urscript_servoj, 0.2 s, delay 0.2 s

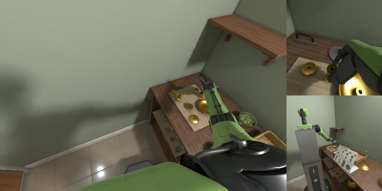R joints 24 37 45 -47 88, 528 -612 81, 36 0 -93, 1 -100 0, 18, tips 15 23 124, 15 67 126, 6 43 74, -10 40 66. Torso joints 858. Base. Head -14 54. Camera 121 -18 783, 57 -14 -81, -24 -97 0
servoj([0.4182, 0.6477, 0.7916, -0.8288, 1.5302])
rq_move(208)
set_thumb([0.015, 0.023, 0.124])
set_index([0.015, 0.067, 0.126])
set_middle([0.006, 0.043, 0.074])
set_ring([-0.010, 0.040, 0.066])
set_torso([0.858])
set_base([0.000, 0.000, 0.0000])
set_head([-0.2424, 0.9424])

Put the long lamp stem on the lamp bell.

servoj([0.4139, 0.6506, 0.8109, -0.8496, 1.5392])
rq_move(255)
set_thumb([0.017, 0.047, 0.118])
set_index([0.018, 0.047, 0.119])
set_middle([0.006, 0.043, 0.070])
set_ring([-0.010, 0.040, 0.062])
set_base([0.000, 0.000, -0.0002])
